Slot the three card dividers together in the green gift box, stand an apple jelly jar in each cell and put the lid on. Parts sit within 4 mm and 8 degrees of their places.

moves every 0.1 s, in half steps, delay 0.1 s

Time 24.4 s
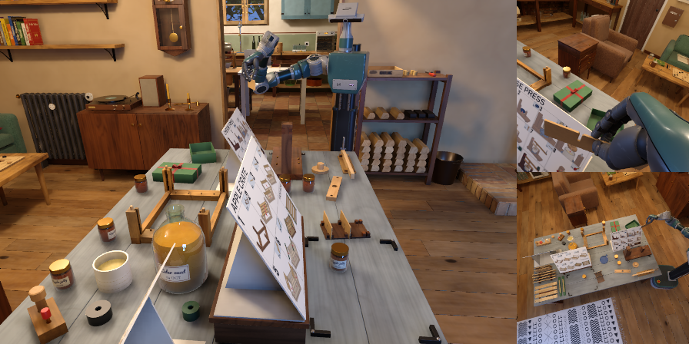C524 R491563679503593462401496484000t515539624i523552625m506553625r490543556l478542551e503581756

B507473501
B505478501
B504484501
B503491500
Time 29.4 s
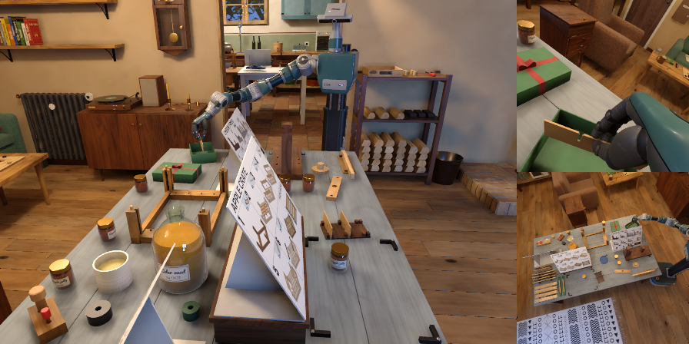C524 R426637675501596472402495480000t515539624i523552625m506553625r490543556l478542551e494596765

R503506502
R504508501
R504508501
R502508501
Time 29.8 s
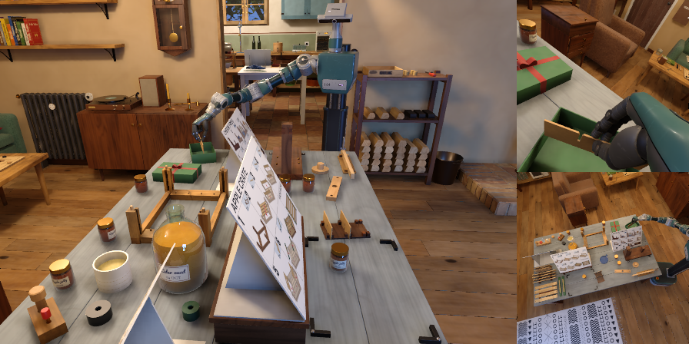C524 R426639675501596472402495480000t515539624i523552625m506553625r490543556l478542551e495597766

R502506501
R504504498
R505504496
R504506498
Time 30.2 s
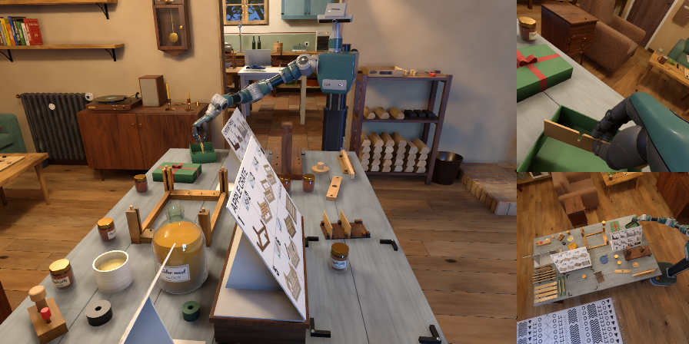C524 R426641675501596472402495480000t515539624i523552625m506553625r490543556l478542551e495597765

R503508500497500500500e500498500
R502508504494500498500
R503508507492500497500
R503508507491500499500
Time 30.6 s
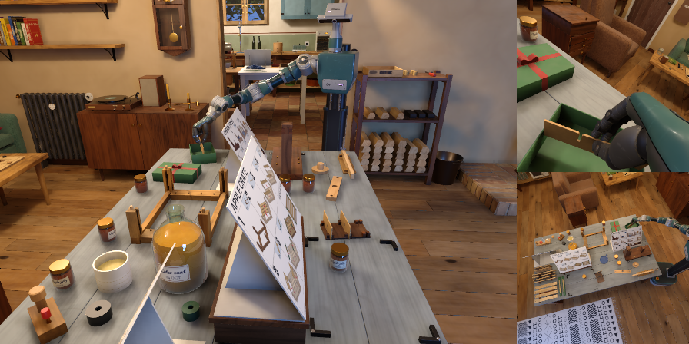C524 R426643675501596470402495480000t515539624i523552625m506553625r490543556l478542551e495597765

R503510507493500500500
R501510506493500500500
R502510504
R503510502
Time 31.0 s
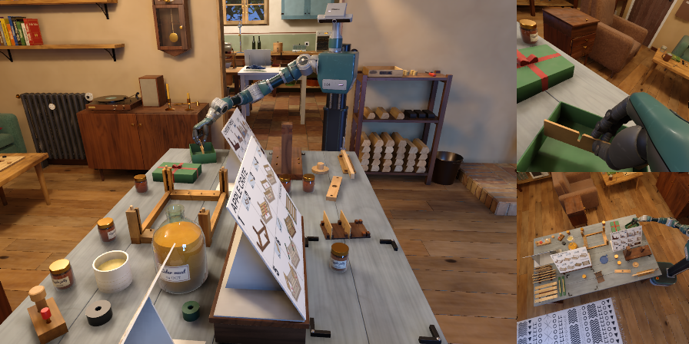C524 R426645675502594465402495480000t515539624i523552625m506553625r490543556l478542551e495598768

R503510502498500499500
R503510502
R503510502
R503510502
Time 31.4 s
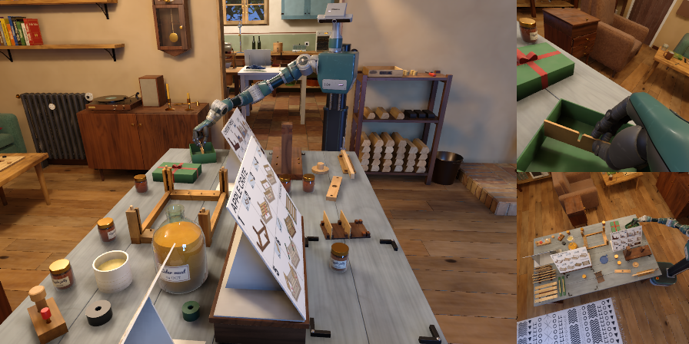C524 R426647676503593464402496480000t515539624i523552625m506553625r490543556l478542551e496599768

R503512502
R503512500
R503510500
R503508500
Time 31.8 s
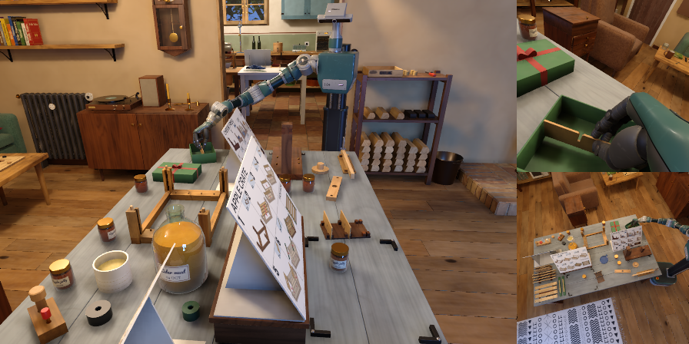C524 R426650676503593464402496480000t515539624i523552625m506553625r490543556l478542551e497600767

R503510502
R503510502
R503510502
R503498502
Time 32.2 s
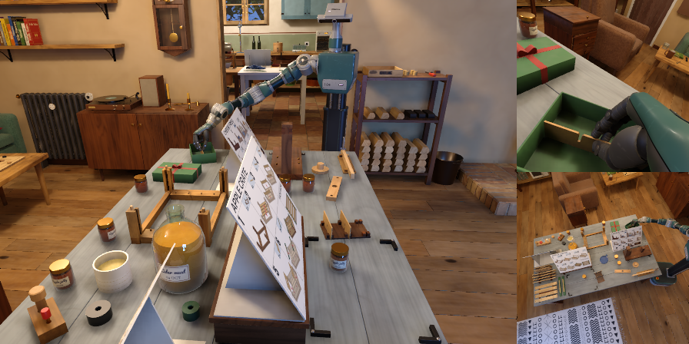C524 R426652676503593464402496480000t515540624i523552625m506553625r490543556l478542551e497601767

R503496502500500500500
R502498501
hold
hold
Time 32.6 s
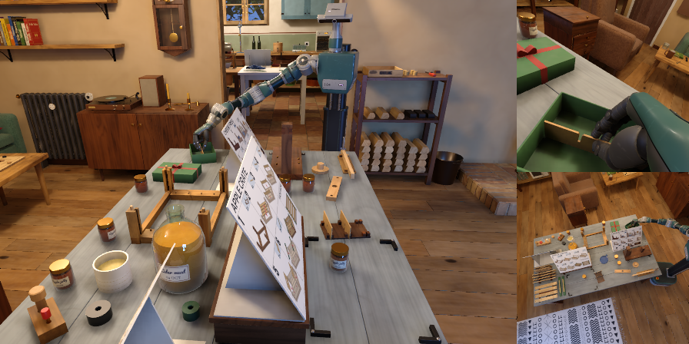C524 R426652676503593464402496480000t515540624i523552625m506553625r490543556l478542551e497601767

hold
Rt500508498i500496499m500497499
Rt500501500i500499500m500499500
Rt500499500i500501500m500501500
Rt500499500i499501500m500502500
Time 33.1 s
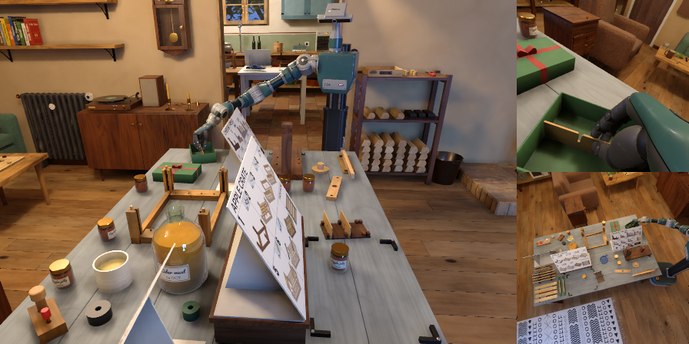C524 R426652676503593464402496480000t515538624i524553626m506554625r490543556l478542551e497601767

Rt500498500i499502500m500502500
Rt500498500i500503500m500503500
Rt500493500i500509500m500507500r500499502l500499502
Rt500493500i500509500m500508500r500499504l501497503
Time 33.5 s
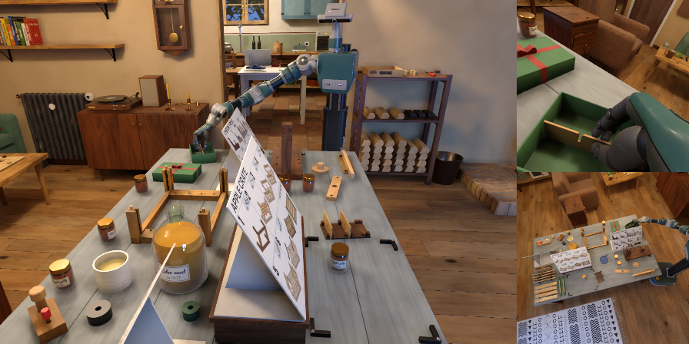C524 R426652676503593464402496480005t515536624i523556626m506557625r490543556l478541551e497601767

Rr500497505l501498505
Rr500499506l500500504
Ri501501500l500500503
Rr500501503
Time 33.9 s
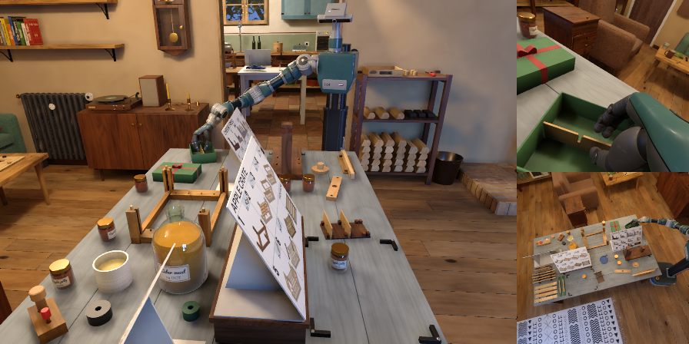C524 R426652676503593464402496480019t515530624i523564626m506564625r490540563l478539557e497601767

R503490502r500500502l500500502
R504470501
R504444501r500499501
R506420499l501500501
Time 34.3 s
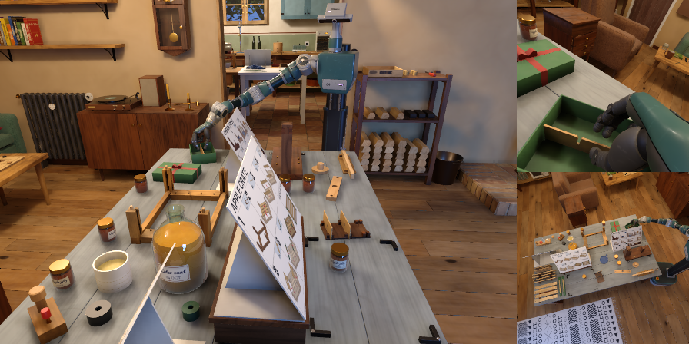C524 R426648676503593464402495480019t515530624i524564626m506564625r490541565l478539559e497600768

R510406493r500500501
R521398481501502498500
R532398469503502500500
R544402460506504499500
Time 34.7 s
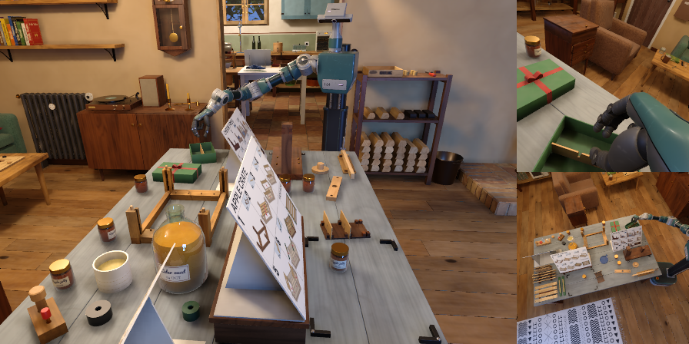C524 R429630673503593464402496481019t515530624i524564626m506564625r490540566l479539560e494595769

R551408453506504499500
R553412450504504498500e494478447
R553414450504502498500
R550412450506504499500
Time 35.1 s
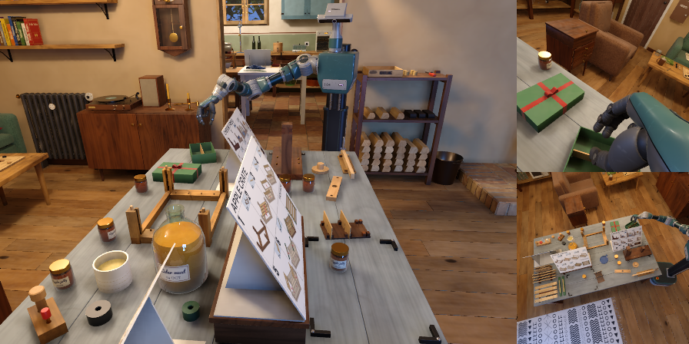C524 R438611664503594467401497484019t515530624i524564626m506564625r490540566l479539560e493591760

R553412450506504499500
R553412450507504497500
R551414453507504497500
R546422457
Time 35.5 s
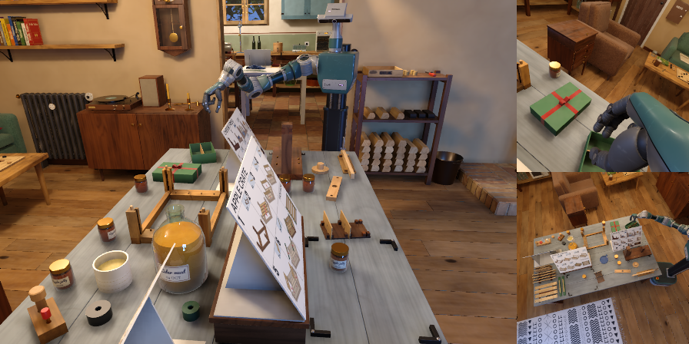C524 R449594654503596471401499486019t515530624i524564626m506564625r490540566l479539560e493586746

R538436464503502500500
R529454474503502500500
R519468484503502500500
R512484494
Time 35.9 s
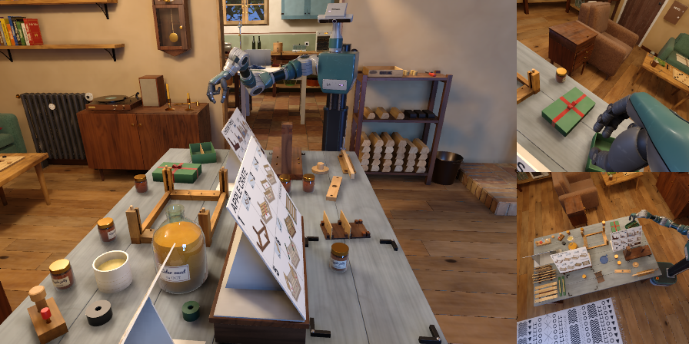C524 R455582647503596474401500488019t515530624i524564626m506564625r490540566l479539560e496579734

hold
hold
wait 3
B499504500
B497512499
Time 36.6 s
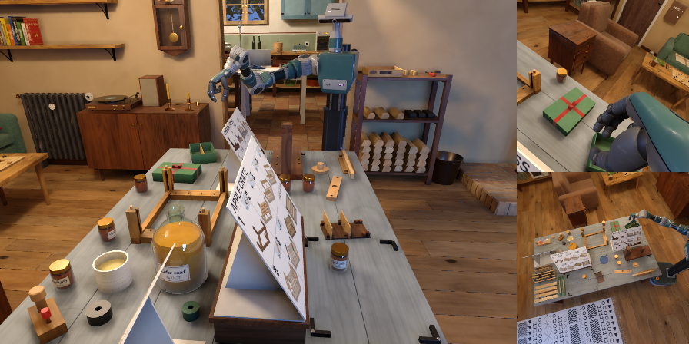C524 R456581646503597474401500488019t515530624i524564626m506564625r490540566l479539560e496578732

B493524499
B490535498
B488545498
B486553497
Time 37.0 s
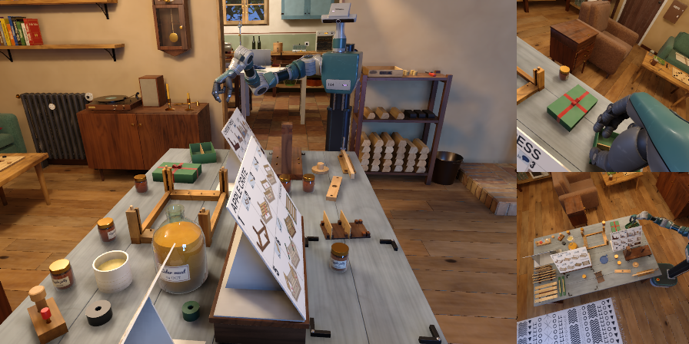C524 R464581646503597474401500488019t515530624i524564626m506564625r490540566l479539560e505578731

B484560497
B482565497
B482568497
B481569497
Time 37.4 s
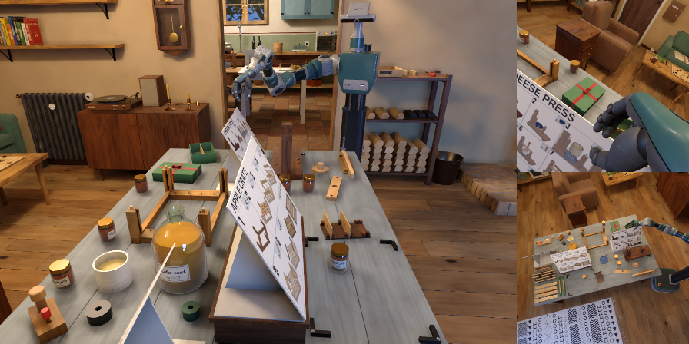C524 R487581644503597474401500489019t515530624i524564626m506564625r490540566l479539560e529578729

B482568496
B482565496
B483561497
B485556498
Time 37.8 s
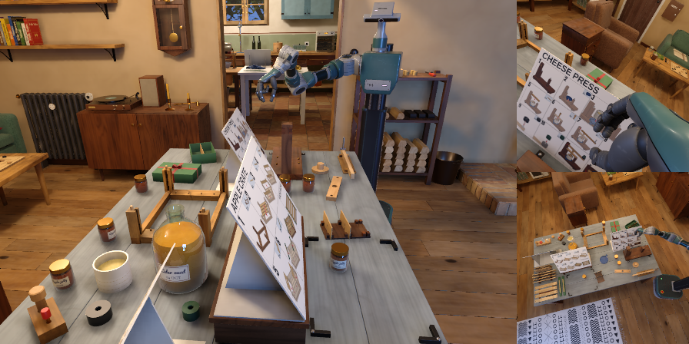C524 R515581641503597474400500490019t515530624i524564626m506564625r490540566l479539560e557578726

B487548498
B490539498
B492529498
B495519499
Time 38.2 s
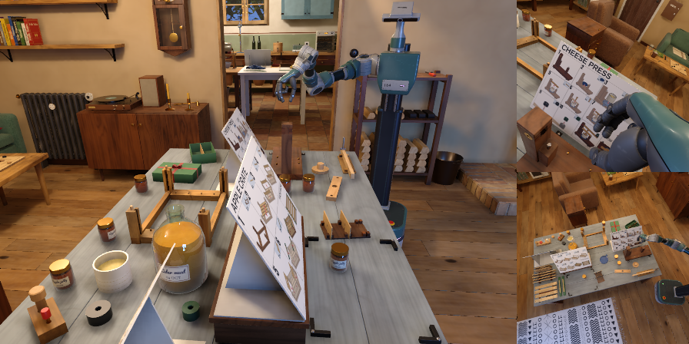C524 R535581638502597474400500491019t515530624i524564626m506564625r490540566l479539560e577578723

B498509499
B502503500
B508504499
B515508499
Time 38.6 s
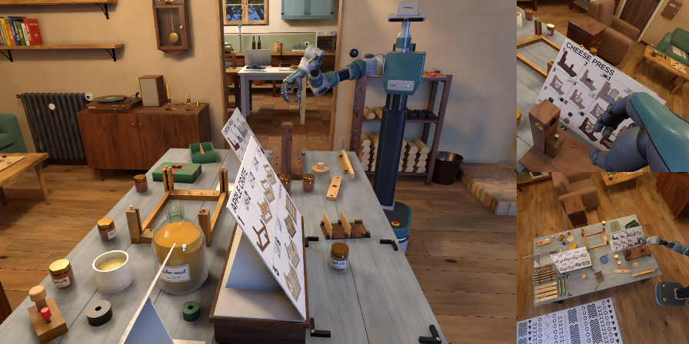C524 R540581638502596474400500491019t515530624i524564626m506564625r490540566l479539560e583578723

B523513498
B529517498
B534521498
B538524498
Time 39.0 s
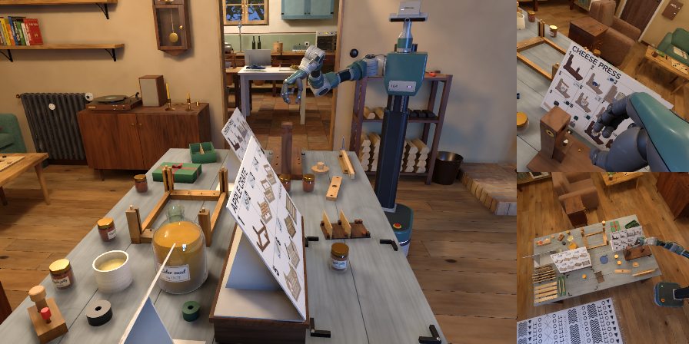C524 R540581629502597474400500491019t515530624i524564626m506564625r490540566l479539560e583578713

B542526497
B546527496
B550529496
B553531497
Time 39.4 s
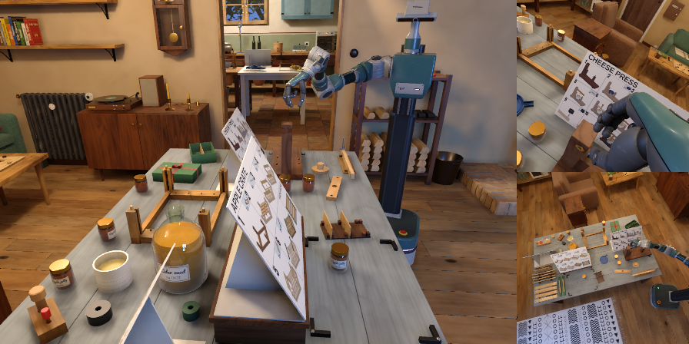C524 R541581611502597474400500492019t515530624i524564626m506564625r490540566l479539560e585578695

B554532497
B555532496
B555532496
B555532496
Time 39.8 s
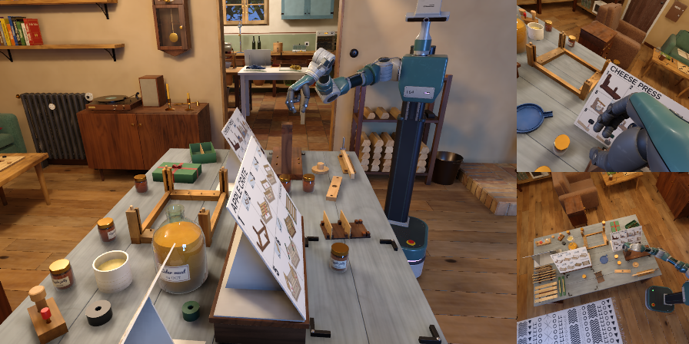C524 R542581587502597474400500493019t515530624i524564626m506564625r490540566l479539560e587578671

B553532496
B551531496
B548529496
B545526497
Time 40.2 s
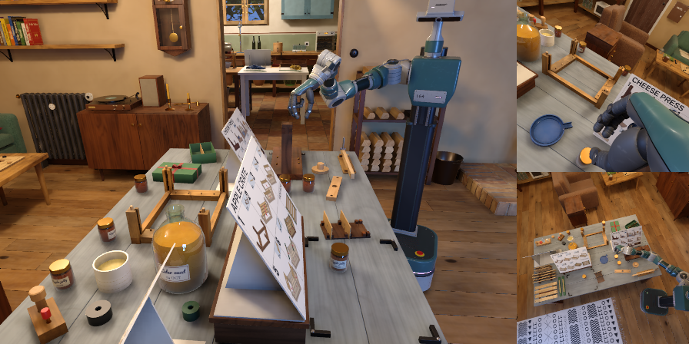C524 R543581564502597474400500494019t515530624i524564626m506564625r490540566l479539560e588578647

B540523497
B535520498
R503498502 B530518498
B524515498
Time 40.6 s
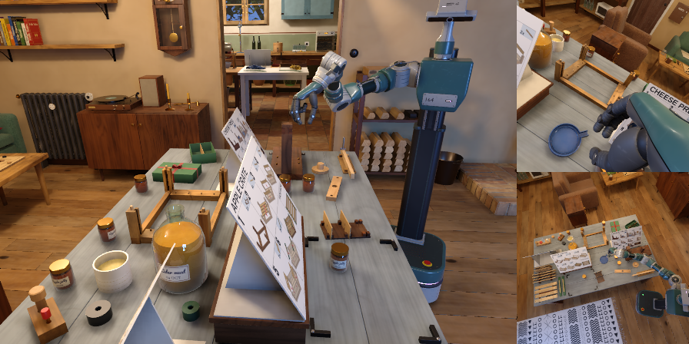C524 R543581545501597474400500495019t515530624i524564626m506564625r490540566l479539560e589578629

B518511498
B512506499
hold
hold
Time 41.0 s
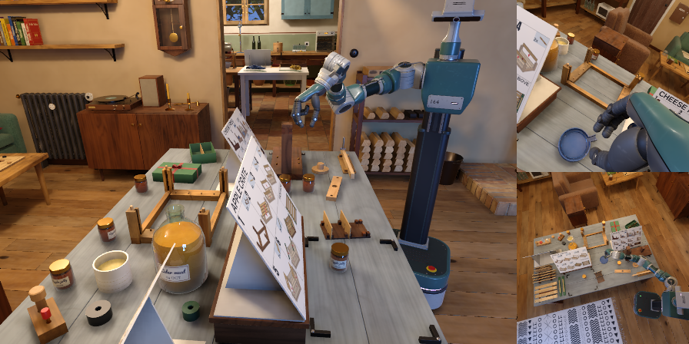C524 R543581537501597474400500496019t515530624i524564626m506564625r490540566l479539560e590578620

hold
hold
hold
hold
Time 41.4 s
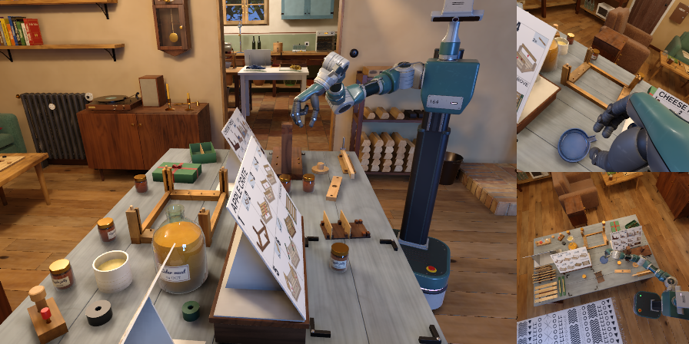C524 R543581537501596474400500496019t515530624i524564626m506564625r490540566l479539560e590578619

hold
hold
R514514490
R523534477
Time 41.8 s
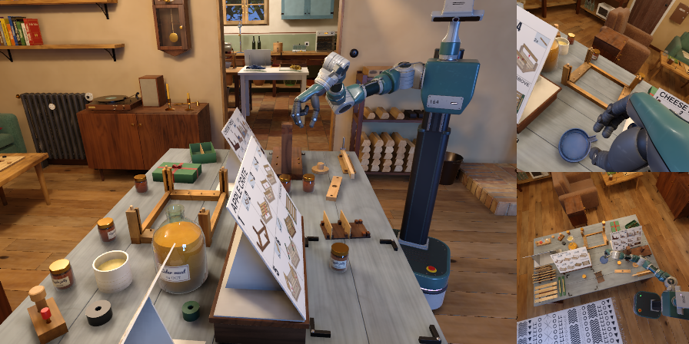C524 R543581537501597474400500496019t515530624i524564626m506564625r490540566l479539560e590578619

R537556462
R541566456
R549578449
R550582447
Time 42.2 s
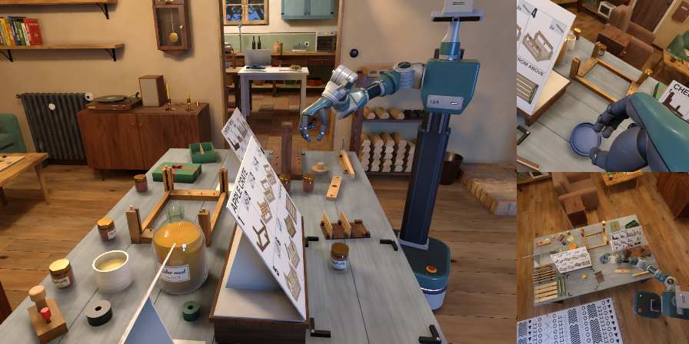C524 R550593529501597474400500496019t515530624i524564626m506564625r490540566l479539560e593583616

R553584447500498500500
R554584445
R552584444e532528469
R552584444
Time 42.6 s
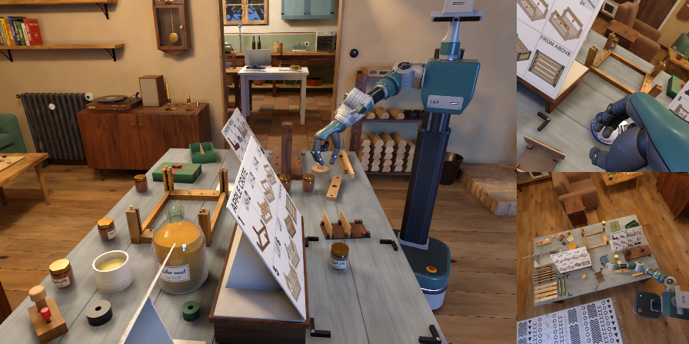C524 R561610518502597474400500495019t515530624i524564626m506564625r490540566l479539560e599591611

R550584447
R550584450
R542580459
R531574470
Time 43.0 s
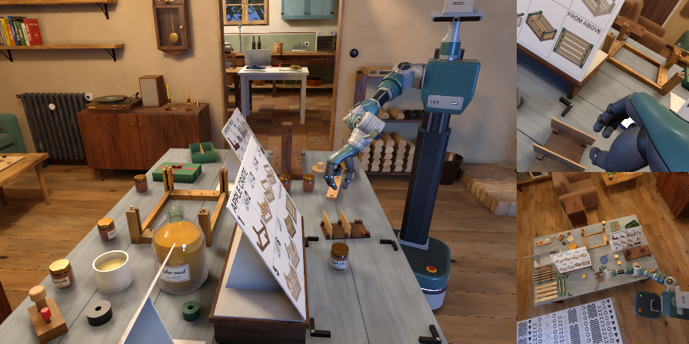C524 R570628507502597474400500495019t515530624i524564626m506564625r490540566l479539560e607596604

R515560486
R508542496
R503522500
R504508501
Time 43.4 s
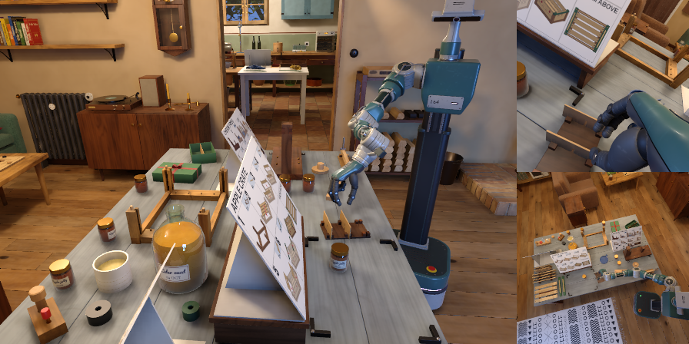C524 R573639504502597474400500495019t515530624i524564626m506564625r490540566l479539560e612600601

hold
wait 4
R500498503
hold
hold
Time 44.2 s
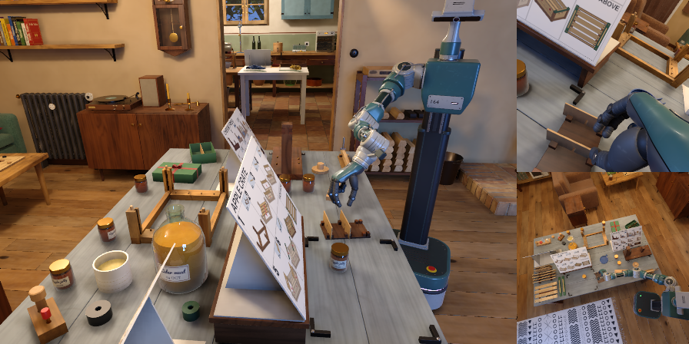C524 R573640504501597474400500495019t515530624i524564626m506564625r490540566l479539560e612601601

hold
R504514501500498500500
R506532499
R504544501
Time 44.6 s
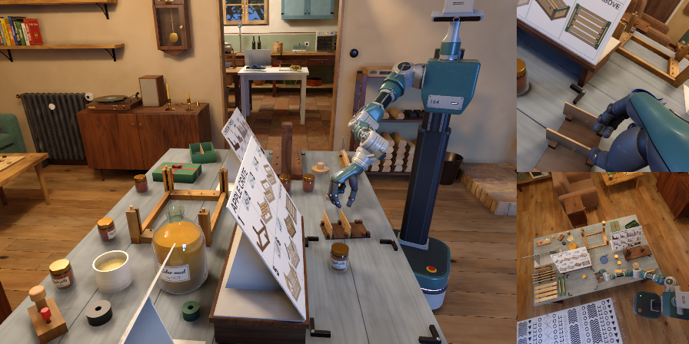C524 R573642504502597474400500494019t515530624i524564626m506564625r490540566l479539560e612601601

R504542501
R503536502
R502528501
R502514501
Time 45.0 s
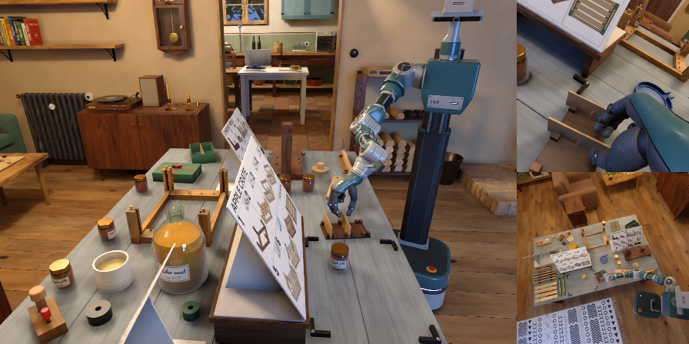C524 R573650504502597474400500494019t515530624i524564626m506564625r490540566l479539560e614604601

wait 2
R503498502
Rt500503500i500496500m500497500
R502500501t500505500i500493500m500495500
Ri500493499m500495500
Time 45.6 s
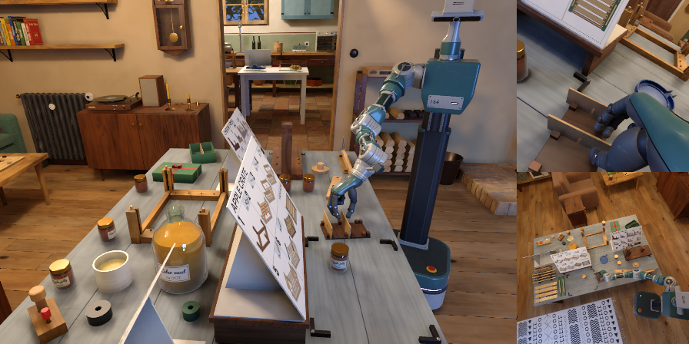C524 R573652504502597474400500494018t515530624i524563626m506564625r490540566l479539560e615604601

R503500500t500504500i500493499m500495500
Rt500504500i500494500m500495500
Rt500504500m500495500
R502500501t500504500i499496500m500495500
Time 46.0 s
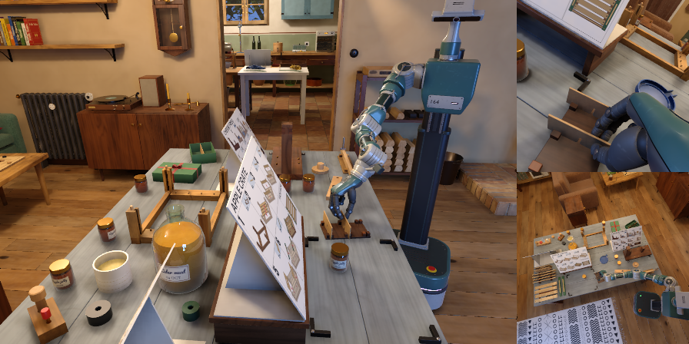C524 R573652503502597474400500494005t515536624i524555626m506557625r490540566l479539560e615604601

Ri499498500m500495500
Rt501505498i499496498m500498498r500500499
R503500502t501510496i499494497m500497497r500500497l500500497
Rt502515494i498493496m500496496
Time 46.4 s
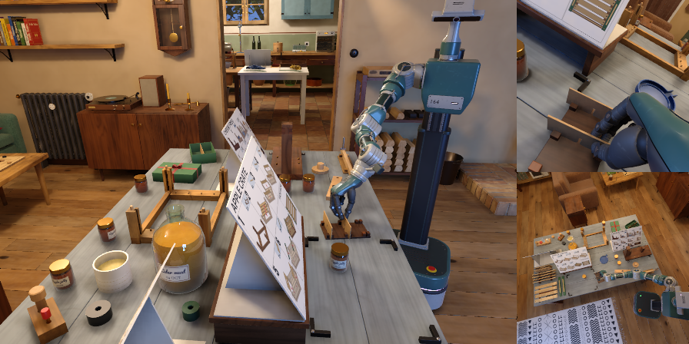C524 R573652503502597474400500494000t515537625i524552626m506553626r490540566l479539560e615604600

R503494502t501514495i498493497r500500497e494492498
R503476502m499495498r500500497l501501498
R502452501t501512496r500500497l501501498
R502428501i498492497r500500497l501501498
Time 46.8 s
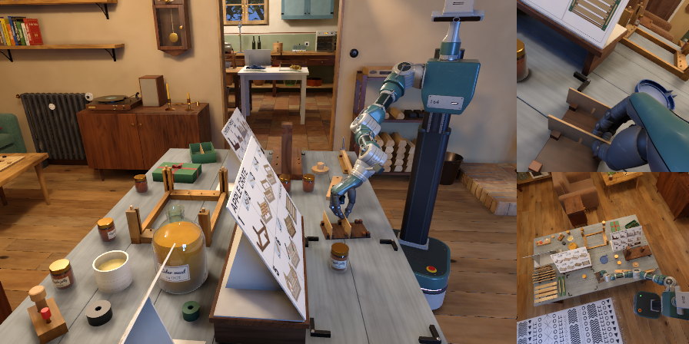C524 R573651504502597474400500494000t515539624i524552625m506553624r490540562l479540556e614603601

R503410502r500500497l500500498
R514398508502496501500
R527396517500490503500r500501497l500500498
R544406531499484502500e468490531
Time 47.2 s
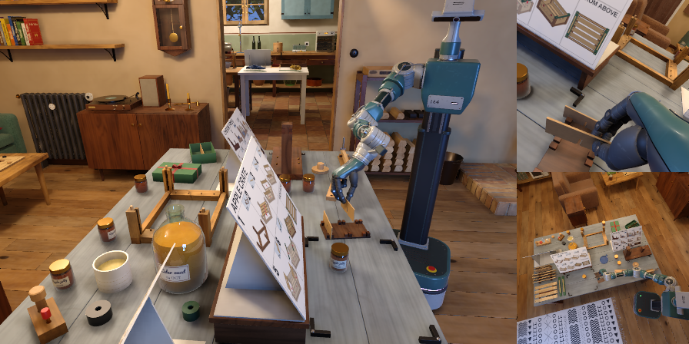C524 R574634504502597474400500493000t514539624i524552625m506553625r491540559l479540554e610599601

R556414542500478500500
R564422548500474500500r499501499l500501499
R567424548500472500500
R569424547500472500500
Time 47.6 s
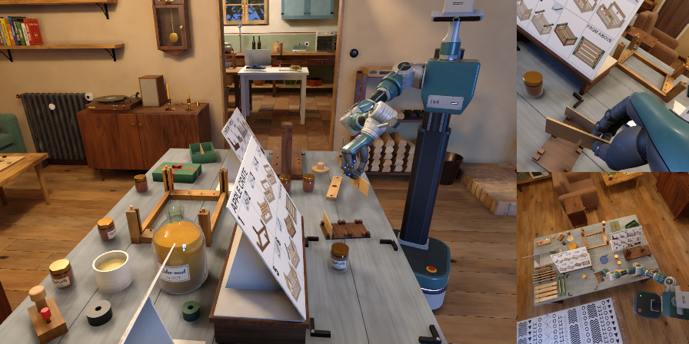C524 R584616512504596474402498480000t514539624i524552625m506553625r490541557l479541552e604599609

R568422546503474500500r500502499
R567424548503476500500
R567424548500478500500e482480512
R568424549500476500500
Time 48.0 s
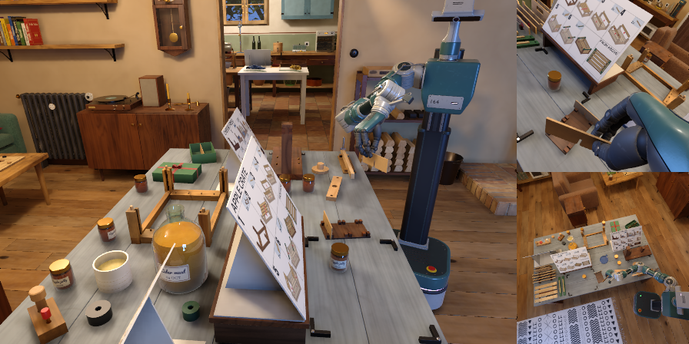C524 R597601522508597475407498462000t514539624i524552625m506553625r490543556l478542551e600597614

R569422547500472500500
R568422546500468500500e475456511
R568422546500468500500e460428521
R567422548501470498500e454410526
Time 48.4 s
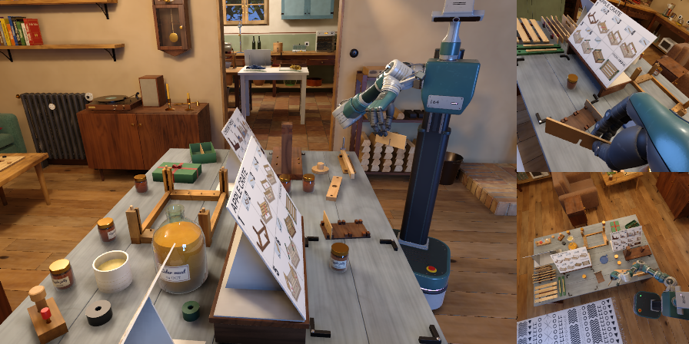C524 R610585532512596476416497446000t514539624i524552625m506553625r490543556l478542551e596591616

R567424548501470498500e463412525
R560430543500474497500e471420523
R555440537500478497500e478430521
R542454527501484498500e483438520
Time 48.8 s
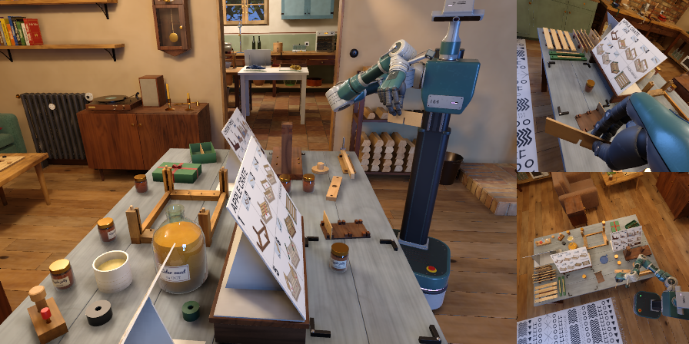C524 R622570542516596479429496430000t514539624i524552625m506553625r490543556l478542551e589574620

R530466519500488500500e490454515
R517482510e492476514
R509496504501496498500
hold
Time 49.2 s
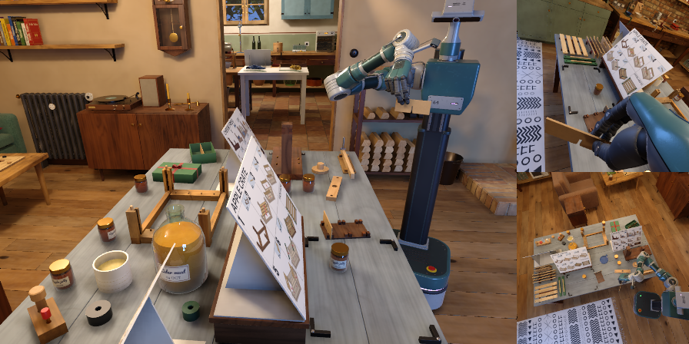C524 R628563546517596480435496424000t514539624i524552625m506553625r490543556l478542551e586564622

R503500500
B499500500
B496498500
B489494501
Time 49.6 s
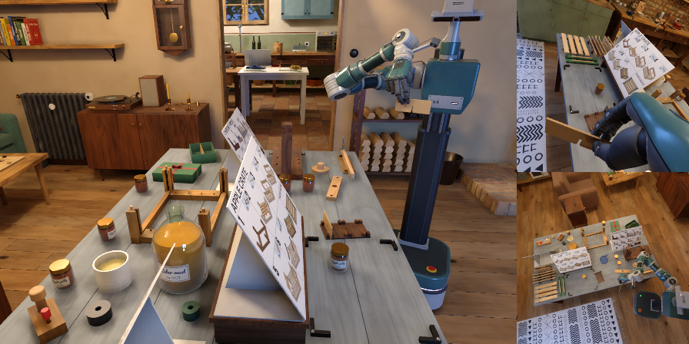C524 R628563546518596481436497424000t514539624i524552625m506553625r490543556l478542551e586564623

B480490501
B471486502
B464482502
B457478502
